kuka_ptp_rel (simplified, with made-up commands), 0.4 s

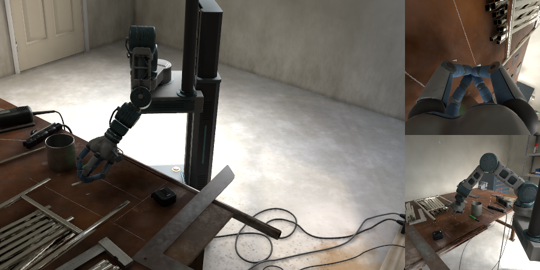R joints -66 -19 48 100 35 6 92, 360 616 67, 60 29 -75, 78 -41 47, 6, tips 0 -14 156, 10 0 154, 0 11 154, -13 0 156. Torso joints 535. Camera 235 1926 1002, -18 -84 -50, -98 17 7

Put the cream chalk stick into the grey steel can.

PTP_REL {A1 8.07, A2 0.52, A3 -18.37, A4 9.13, A5 -10.34, A6 10.40, A7 -11.85}
GRIP(0.0)
SET_thumb({thumb_x 0.0, thumb_y 4.9, thumb_z -2.0})
SET_index({index_x -7.8, index_y 0.0, index_z -4.4})
SET_middle({middle_x 0.0, middle_y -8.0, middle_z -4.4})
SET_ring({ring_x 8.0, ring_y 0.0, ring_z -4.9})
